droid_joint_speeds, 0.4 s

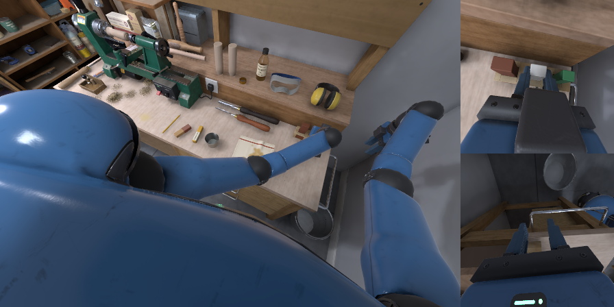R joints 14 56 46 0 -103 -111, 700 -374 299, 0 1 -100, -99 -12 0, 41. L joints -38 45 51 -31 -62 45, 711 -151 264, 71 1 -71, 2 -100 0, 29. Torso joints 630. Base. Camera 88 30 902, 43 22 -88, 46 -89 0

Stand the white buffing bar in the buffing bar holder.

[0.00, 0.00, 0.01, 0.00, 0.00, 0.00, 0.56, 0.00, 0.00, 0.01, 0.00, 0.00, 0.00, 0.53, 0.000, 0.000, 0.000, 0.000]
